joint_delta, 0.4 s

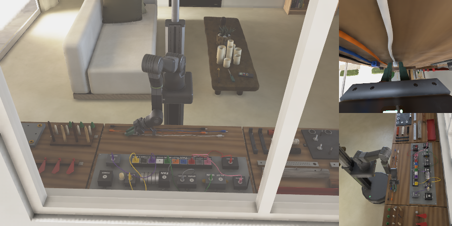R joints 17 69 111 -107 55 0, 444 -283 15, 0 -82 -57, 100 0 0, 19. Torso joints 524. Base. Camera 1991 12 1422, -78 -2 -63, -3 100 0

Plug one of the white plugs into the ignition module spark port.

R499486504513488489482
